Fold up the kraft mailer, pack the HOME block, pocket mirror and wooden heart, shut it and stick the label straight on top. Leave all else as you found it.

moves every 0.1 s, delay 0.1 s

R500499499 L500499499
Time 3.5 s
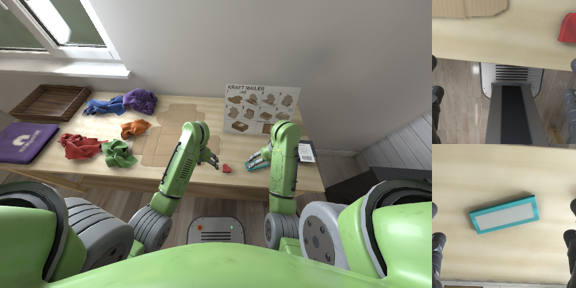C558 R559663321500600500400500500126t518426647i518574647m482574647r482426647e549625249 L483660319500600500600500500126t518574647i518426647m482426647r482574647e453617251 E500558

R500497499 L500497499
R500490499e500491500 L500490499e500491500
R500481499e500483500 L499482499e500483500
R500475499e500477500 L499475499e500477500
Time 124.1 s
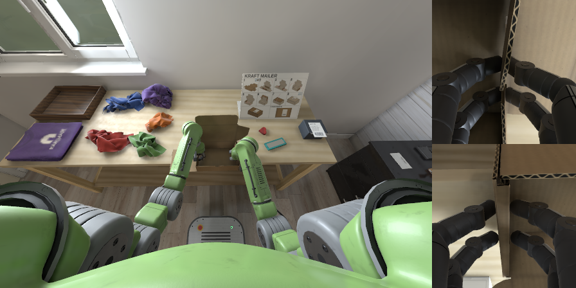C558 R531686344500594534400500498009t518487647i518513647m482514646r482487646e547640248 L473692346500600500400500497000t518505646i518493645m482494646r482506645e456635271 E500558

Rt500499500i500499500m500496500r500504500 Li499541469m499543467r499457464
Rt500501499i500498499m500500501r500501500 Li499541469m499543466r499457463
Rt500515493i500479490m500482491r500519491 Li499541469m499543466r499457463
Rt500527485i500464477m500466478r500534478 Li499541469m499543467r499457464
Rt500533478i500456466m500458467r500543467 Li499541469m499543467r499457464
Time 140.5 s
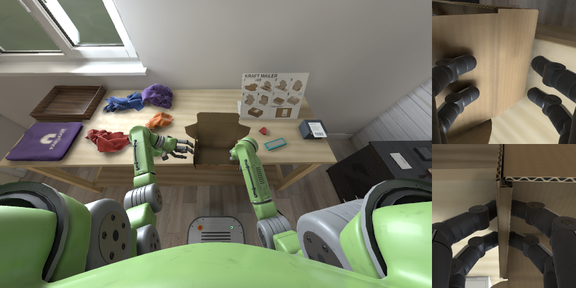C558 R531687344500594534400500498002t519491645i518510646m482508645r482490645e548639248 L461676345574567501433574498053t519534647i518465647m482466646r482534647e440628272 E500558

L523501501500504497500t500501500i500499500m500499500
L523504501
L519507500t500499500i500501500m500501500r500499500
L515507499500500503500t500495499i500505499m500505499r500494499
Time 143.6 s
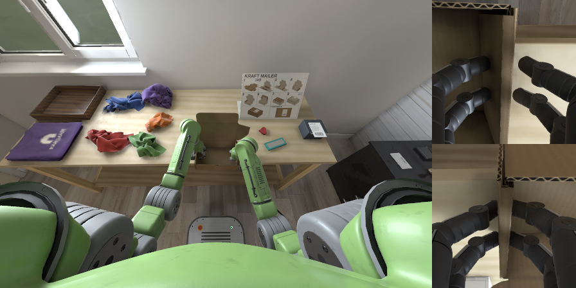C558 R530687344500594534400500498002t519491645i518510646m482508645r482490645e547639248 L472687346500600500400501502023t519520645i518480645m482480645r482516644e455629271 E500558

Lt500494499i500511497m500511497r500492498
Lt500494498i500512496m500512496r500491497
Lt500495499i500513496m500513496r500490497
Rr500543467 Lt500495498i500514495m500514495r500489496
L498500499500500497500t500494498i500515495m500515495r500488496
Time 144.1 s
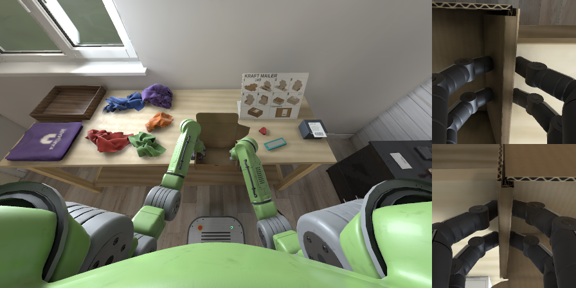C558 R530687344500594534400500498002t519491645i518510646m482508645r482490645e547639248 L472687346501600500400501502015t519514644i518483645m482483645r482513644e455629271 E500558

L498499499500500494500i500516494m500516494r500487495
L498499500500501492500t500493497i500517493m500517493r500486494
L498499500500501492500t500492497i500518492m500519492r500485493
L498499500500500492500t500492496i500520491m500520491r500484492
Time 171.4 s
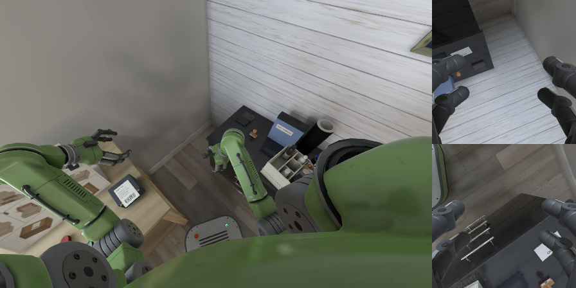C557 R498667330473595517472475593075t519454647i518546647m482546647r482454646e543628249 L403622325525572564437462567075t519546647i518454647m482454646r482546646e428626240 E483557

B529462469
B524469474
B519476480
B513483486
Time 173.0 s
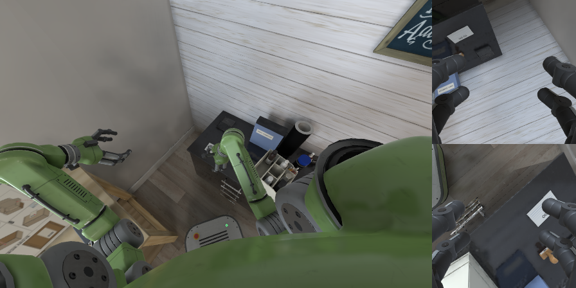C557 R498667331473595517472475593075t519454647i518546647m482546647r482454646e545628252 L403622325525572564437462567075t519546647i518454647m482454646r482546646e431626245 E483557

E516500
E545500
E578500
E603500
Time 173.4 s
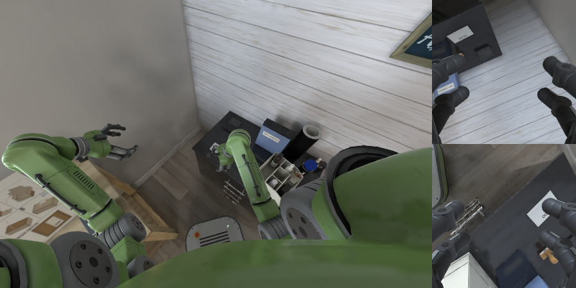C557 R507667330475595520481475595075t519454647i518546647m482546647r482454646e547628247 L412622334532572561444462573075t519546647i518454647m482454646r482546646e432626251 E488557

E609500
E594500
E562500
hold
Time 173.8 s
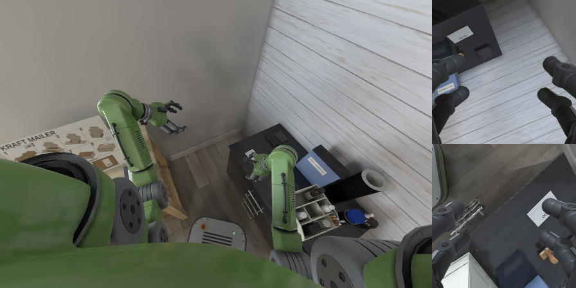C557 R548667318485595529523475594075t519454647i518546647m482546647r482454646e550628226 L463622361554572543479462590075t519546647i518454647m482454646r482546646e447626278 E513557

hold
hold
hold
hold
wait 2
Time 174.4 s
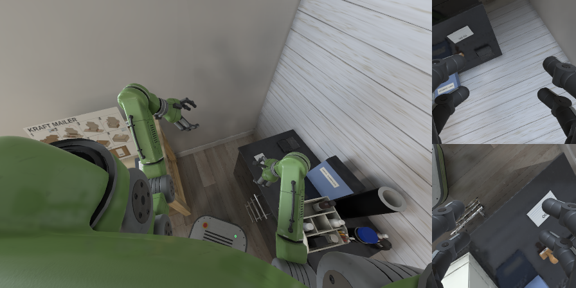C557 R554667314488595530529475592075t519454647i518546647m482546647r482454646e549628222 L473622363557572539486462592075t519546647i518454647m482454646r482546646e450626281 E517557

B506502500
B518504500
B531508500
B542510500
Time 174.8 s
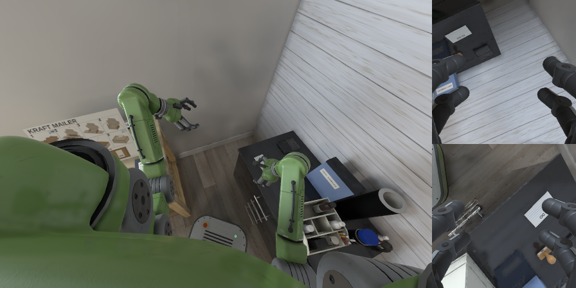C557 R554666315488594530529474592075t519454647i518546647m482546647r482454646e549628224 L473621364557572539486461591075t519546647i518454647m482454646r482546646e450626283 E517557

B548512500
B550512501
B546512501
B538510500
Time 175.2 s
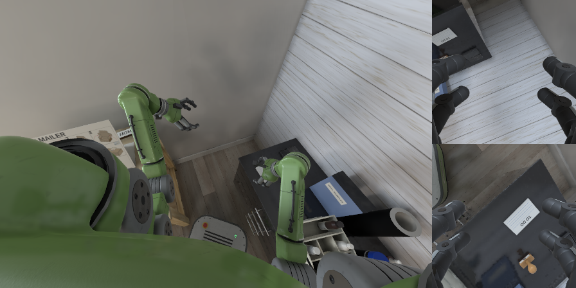C557 R554667313488595529529475592075t519454647i518546647m482546647r482454646e549628218 L473622363557572538486463592075t519546647i518454647m482454646r482546646e450626277 E517557

B527507500
B513503500
hold
hold
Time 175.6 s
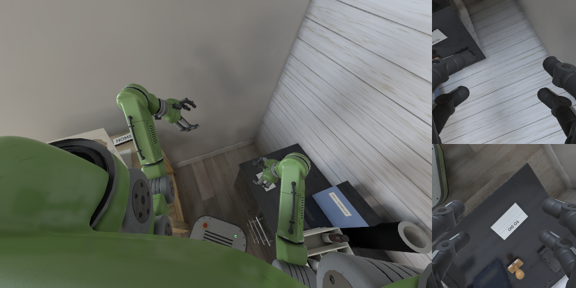C558 R554667312488595529529475592075t519454647i518546647m482546647r482454646e549627219 L473622362557572538486462592075t519546647i518454647m482454646r482546646e450626278 E517557

hold
hold
hold
hold
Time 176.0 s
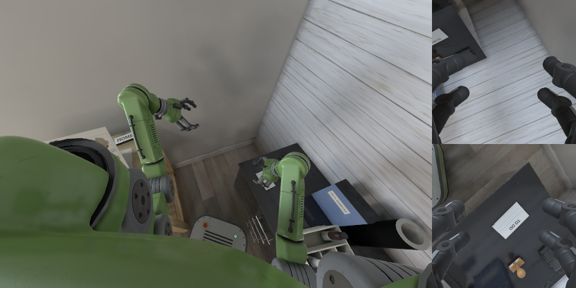C557 R554667315488595530529475592075t519454647i518546647m482546647r482454646e549628223 L473622364557572539486462591075t519546647i518454647m482454646r482546646e450626282 E517557

hold
hold
hold
hold
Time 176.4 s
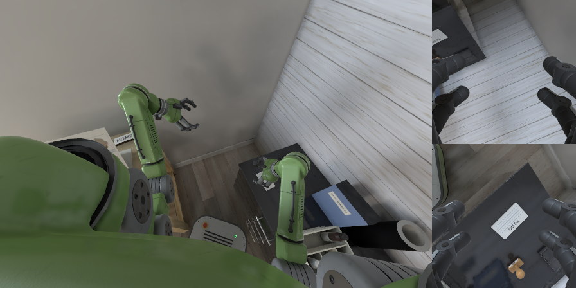C557 R554667314488595530529475592075t519454647i518546647m482546647r482454646e549628222 L473622363557572539486462592075t519546647i518454647m482454646r482546646e450626281 E517557

L477504502501497505500t500502500i500498500m500498500r500502500
L453508505502493510500
L442509507502491513500i500498500
L442507509501491514500
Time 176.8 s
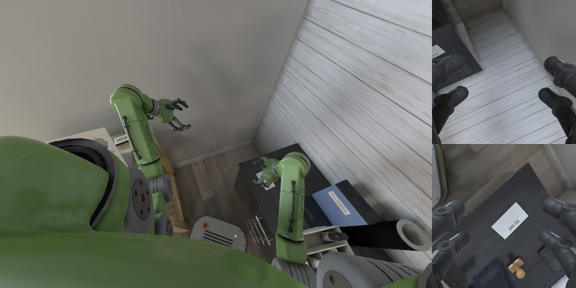C557 R554667314487595530529475592075t519454647i518546647m482546647r482454646e549628222 L460624365548576543484459590078t519547647i518453647m482453646r482547646e448626281 E517557

L442505511500491515500
L443504513499491515500
L444502515497491516500
L444501517495490517500
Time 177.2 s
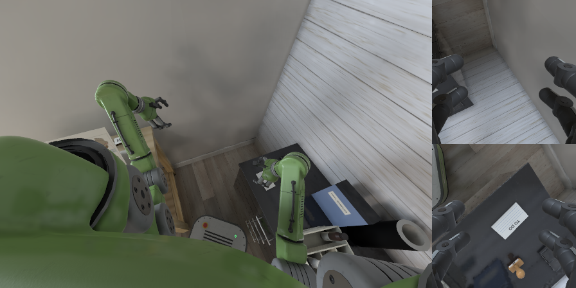C557 R554667314488595530529475592075t519454647i518546647m482546647r482454646e549628222 L435627371526584547482456588079t519548647i518452647m482453646r482547646e443624287 E517557

L445500517494490517500
L444499516494491517500
L444497516492491517500
L444497515490490517500
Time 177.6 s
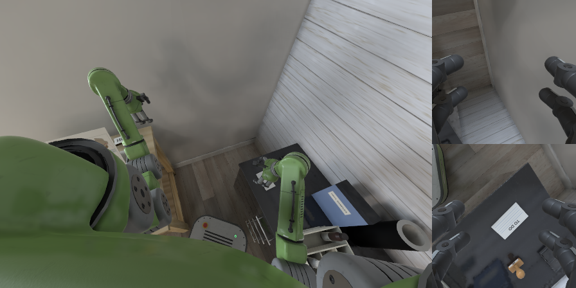C557 R554667314488595530529475592075t519454647i518546647m482546647r482454646e549628222 L411628378500591540480460590079t519548647i518452647m482453646r482547646e437620297 E517557

L444496514489490518500
L443496512488491518500
L443495510486492518500
L443495508485492518500
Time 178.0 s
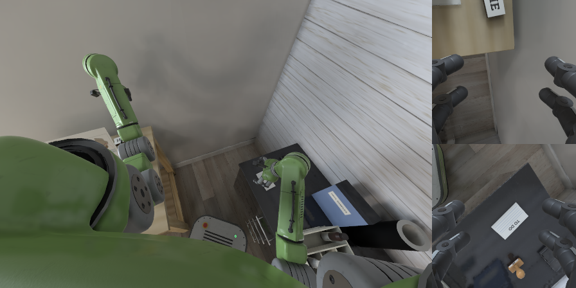C557 R554667314488595530529475592075t519454647i518546647m482546647r482454646e549628222 L386627384474594522477472593079t519548647i518452647m482453646r482547646e430612311 E517557

L443495505484493518500
L443496502483494518500
L442496499481495518500
L446497497482496516500
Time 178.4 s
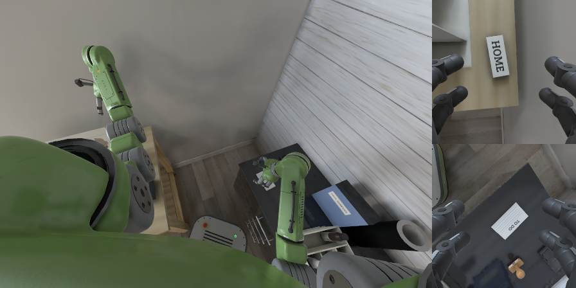C557 R554667314488595530529475592075t519454647i518546647m482546647r482454646e549628221 L360626386451587495472490595079t519548647i518452647m482453646r482547646e424600323 E517557

L466497497489498511500
hold
L500497498
hold
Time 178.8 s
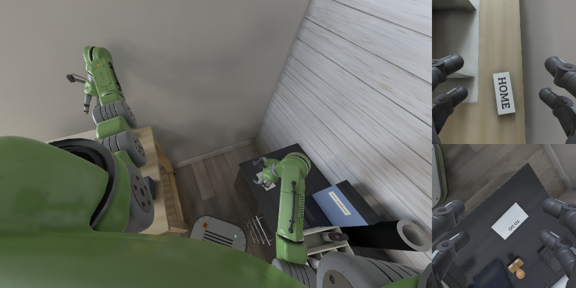C557 R554667314488595530529475592075t519454647i518546647m482546647r482454646e550628221 L348625385442579481469500595079t519548647i518452647m482453646r482547646e420587328 E517557

hold
R500502499 L500502499
R500507499e500508501 L500507499e500505501
R500513499e500514501 L500512498e500512501
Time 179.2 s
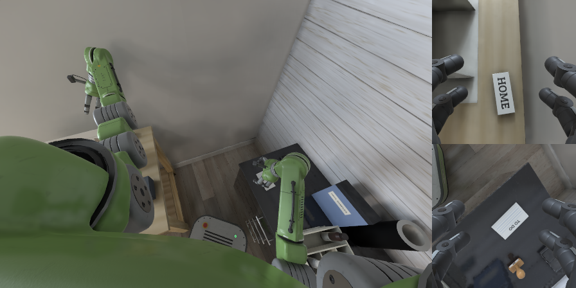C557 R554667314488595530529475592075t519454647i518546647m482546647r482454646e549628222 L348626385441579482470500595079t519548647i518452647m482453646r482547646e420588329 E517557

R501518499e500518501 L501516498e500517501
R501521499e500519500 L501519499e500518501
R501524499e500521500 L502523498e500520501
R501522499e500520500 L501521498e500519501
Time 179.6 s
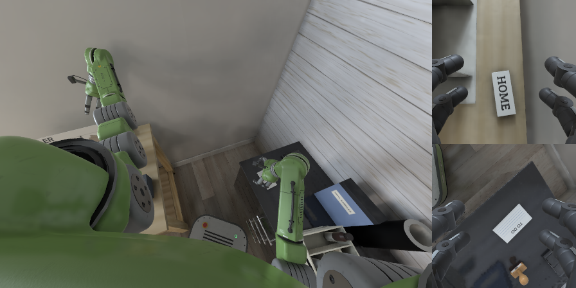C557 R554668314488595530529475592075t519454647i518546647m482546647r482454646e549627221 L348626385441579482470500595079t519548647i518452647m482453646r482547646e420588328 E517557

R501519498e500520500 L501519498e500518501
R500518498e500519501 L501517498e500517501
R500517499e500518501 L501517498e500517501
R501517499e500517501 L501516499e500517502
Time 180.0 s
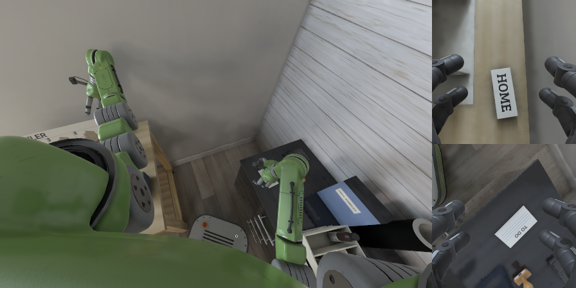C557 R554669314488595530529475592075t519454647i518546647m482546647r482454646e549628221 L348627385441579482470500595079t519548647i518452647m482453646r482547646e420588328 E517557

R501518499e500519501 L501517499e500518502
R501520499e500521501 L501518498e500519501
R500520499e500520501 L501519498e500518501
R500517499e500518501 L500516498e499517501
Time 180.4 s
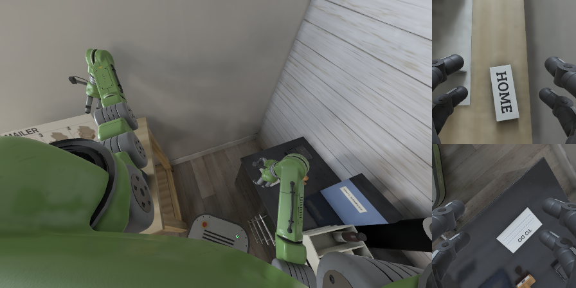C557 R554669314488595530529475592075t519454647i518546647m482546647r482454646e549627221 L348627385441579482470500595079t519548647i518452647m482453646r482547646e420588328 E517557

R500518499e500519501 L500517498e500517501
R501517498e500518501 L501516498e500517501
R501517499e500518501 L501516499e500517502
R501518499e500519501 L501517499e500518502
